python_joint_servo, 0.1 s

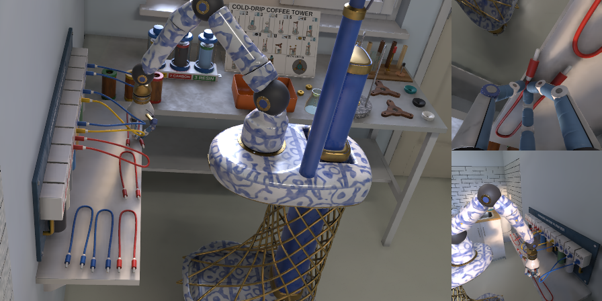R joints 39 45 16 110 -27 28 -3, 448 -194 13, 0 -1 -100, 100 -1 0, 2, tips 0 -12 145, 7 5 143, -4 5 142. Torso joints 563. Base. Camera 508 1518 1253, -17 -79 -59, -98 11 14
arm.servo_j([0.683, 0.792, 0.281, 1.926, -0.469, 0.486, -0.053])
arm.gripper.move(0.002)
arm.move_thumb(0.000, -0.012, 0.145)
arm.move_index(0.007, 0.005, 0.143)
arm.move_middle(-0.004, 0.005, 0.142)
torso.move(0.563)
base.move(0.000, 0.000, 0.000)

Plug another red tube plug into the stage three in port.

arm.move_thumb(0.000, 0.004, 0.136)
arm.move_index(-0.010, -0.006, 0.131)
arm.move_middle(0.009, -0.005, 0.132)
